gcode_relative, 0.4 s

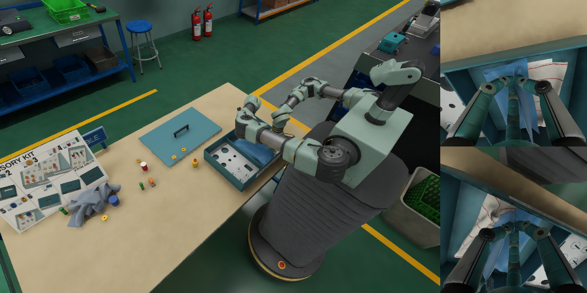R 346 -32 81, -8 0 -100, 8 100 -1, 1, tips 0 -6 148, 8 5 149, -8 6 148. L 551 -24 65, 6 0 -100, 31 -95 2, 0, tips 0 9 148, 4 -4 148, -6 -4 149. Base. Camera 18 794 1062, 42 -48 -77, -70 -71 5

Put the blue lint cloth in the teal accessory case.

T1 G91 G1 X0.0 Y-12.3 Z-13.3 A0.2 B0.8 C-0.7 S5.5
T2 G91 G1 X-0.4 Y-11.0 Z-15.3 A-0.4 B-0.6 C1.9 S6.7
